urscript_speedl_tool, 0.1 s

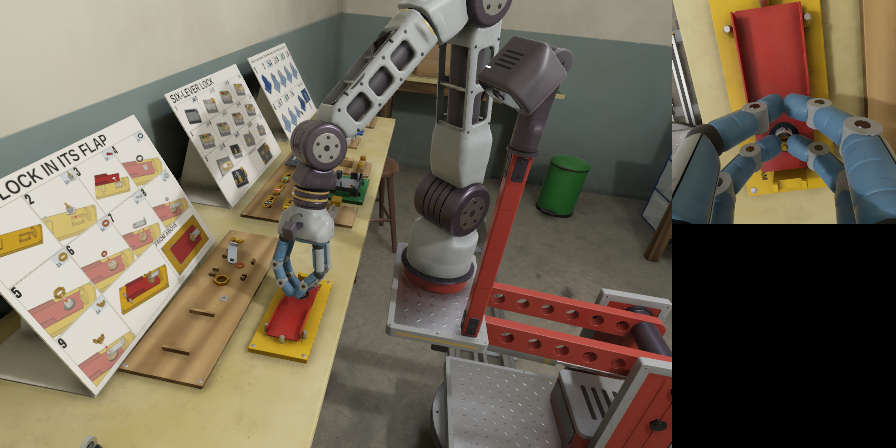R -29 492 638, -8 97 -24, -95 0 30, 0, tips 18 -6 146, 18 7 146, -18 9 146, -18 -9 146. Base. Camera 539, 4 49 87, 100 -8 0

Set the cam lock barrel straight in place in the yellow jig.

speedl(in_tool([0.000, 0.000, 0.000, 0.00, 0.00, 0.00]), a=5)
rq_move(255)
set_thumb([0.000, -0.041, 0.005])
set_index([0.000, 0.044, 0.009])
set_middle([0.000, 0.044, 0.008])
set_ring([0.000, -0.041, 0.006])
set_base([0.000, 0.000, 0.00])
